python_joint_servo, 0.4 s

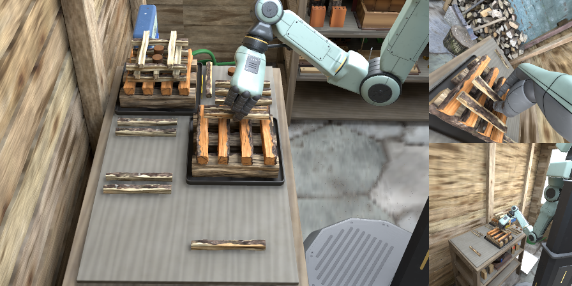R joints -20 6 117 43 -107 -91, 427 269 133, 29 19 -94, -55 84 0, 4, tips 19 39 149, 21 71 150, 8 54 76, -14 52 68. Torso joints 712. Base. Camera -137 1154 1015, 42 -59 -69, -81 -59 1
arm.servo_j([-0.350, 0.097, 2.039, 0.743, -1.863, -1.597])
arm.gripper.move(0.004)
arm.move_thumb(0.019, 0.039, 0.149)
arm.move_index(0.021, 0.071, 0.150)
arm.move_middle(0.008, 0.054, 0.076)
arm.move_ring(-0.014, 0.052, 0.068)
torso.move(0.712)
base.move(0.000, 0.000, 0.000)

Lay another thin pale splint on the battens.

arm.servo_j([-0.356, 0.087, 2.009, 0.733, -1.837, -1.617])
arm.gripper.move(0.000)
arm.move_thumb(0.021, 0.050, 0.145)
arm.move_index(0.023, 0.060, 0.147)
